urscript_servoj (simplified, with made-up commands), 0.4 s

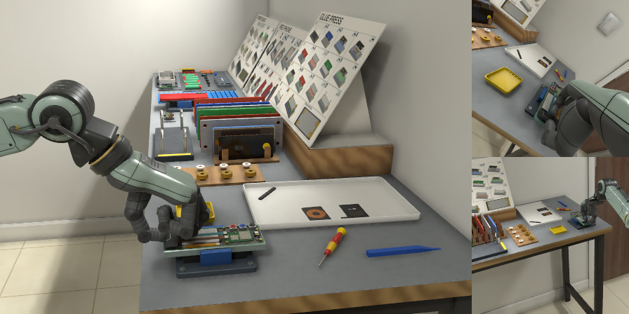R joints 29 -13 118 4 -66 -6, 459 -171 36, 5 -2 -100, 92 -39 5, 3, tips 22 40 128, 24 72 130, 8 53 80, -14 49 72. Torso joints 746. Base. Camera 201 -787 425, 49 80 -35, 85 -52 0
servoj([0.5061, -0.2279, 2.0653, 0.0765, -1.1477, -0.1115])
rq_move(248)
set_thumb([0.022, 0.040, 0.128])
set_index([0.024, 0.072, 0.130])
set_middle([0.008, 0.053, 0.080])
set_ring([-0.014, 0.049, 0.072])
set_torso([0.746])
set_base([0.000, 0.000, 0.0000])

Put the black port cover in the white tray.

servoj([0.5054, -0.2238, 2.0876, 0.0745, -1.1744, -0.1092])
rq_move(254)
set_thumb([0.022, 0.043, 0.127])
set_index([0.024, 0.069, 0.129])
set_middle([0.008, 0.054, 0.078])
set_ring([-0.014, 0.051, 0.069])
set_base([0.000, 0.000, -0.0001])
